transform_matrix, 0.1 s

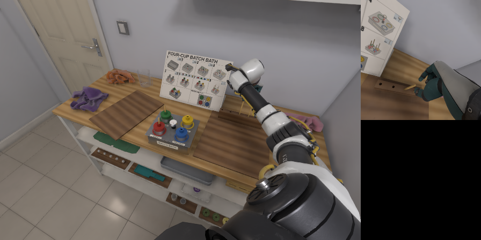R 399 -726 185, 0 0 -100, 25 -97 0, 10, tips 15 29 125, 15 65 125, 6 44 74, -10 40 66, -21 39 59. Base. Head -37 45. Camera 56 -56 695, 57 -43 -71, -60 -80 0
matrix: 0.968 0.249 0.002 0.399 0.249 -0.968 -0.003 -0.726 0.001 0.003 -1.000 0.185; gripper: 0.010; thumb: 0.015 0.029 0.125; index: 0.015 0.065 0.125; middle: 0.006 0.044 0.074; ring: -0.010 0.040 0.066; little: -0.021 0.039 0.059
base: 0.000 0.000 0.000
head: -0.648 0.779

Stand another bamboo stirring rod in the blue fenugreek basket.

matrix: 0.968 0.250 0.001 0.399 0.250 -0.968 -0.003 -0.727 0.000 0.003 -1.000 0.185; middle: 0.006 0.044 0.073
